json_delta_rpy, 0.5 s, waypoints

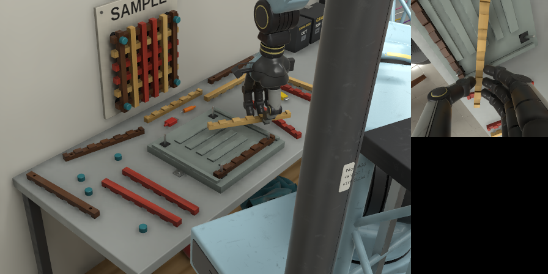R 642 -221 920, 5 -1 -100, 99 -16 5, 11, tips 0 -20 175, 30 16 178, 0 15 178, -30 14 178. Camera -377 513 1676, 73 -40 -56, -47 -88 2

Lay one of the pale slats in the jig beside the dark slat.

{"arm": {"position": {"x": -29.9, "y": 74.5, "z": -12.9}, "rotation": {"roll": 0.3, "pitch": 0.2, "yaw": 27.7}, "grip": 0.00, "thumb": {"thumb_x": 0.0, "thumb_y": 9.3, "thumb_z": -3.3}, "index": {"index_x": 0.0, "index_y": -4.3, "index_z": -1.7}, "middle": {"middle_x": 0.0, "middle_y": -4.5, "middle_z": -1.6}, "ring": {"ring_x": 0.0, "ring_y": -4.3, "ring_z": -1.4}}}
